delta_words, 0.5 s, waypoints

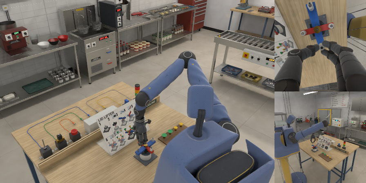R 13 1178 1221, 2 100 -2, 45 -3 -89, 5, tips 0 -13 176, 15 15 178, -15 13 178. Base. Camera 1372, 0 53 85, 100 1 0

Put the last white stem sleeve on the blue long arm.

R left 19 down 15 near 12 tipaway 0 close 5t500508497i500494498m500494498 B500500500
